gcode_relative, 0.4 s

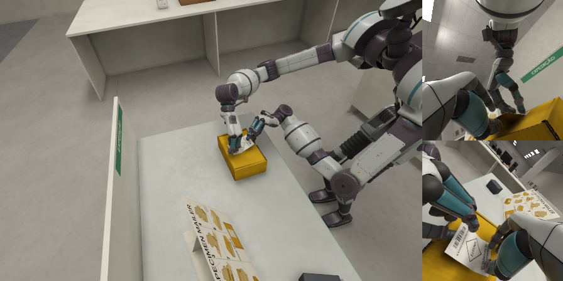R 765 7 103, 17 8 -98, -5 100 7, 25, tips 24 36 153, 30 82 154, 5 82 154. L 669 -9 118, 72 52 -46, -35 -31 -89, 10, tips 24 -36 154, 24 -78 155, 8 -54 93. Base. Camera 913 740 904, -5 -70 -71, -98 15 -8

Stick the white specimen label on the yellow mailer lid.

T1 G91 G1 X0.0 Y0.0 Z0.0 A0.0 B0.0 C0.0 S29.6
T1 M100 (thumb) -1.0 -0.6 -0.2
T2 G91 G1 X-8.8 Y-1.4 Z1.1 A0.0 B0.0 C0.0 S10.4
T2 M100 (thumb) 1.4 1.0 0.0
T2 M100 (index) -0.6 -1.1 0.0
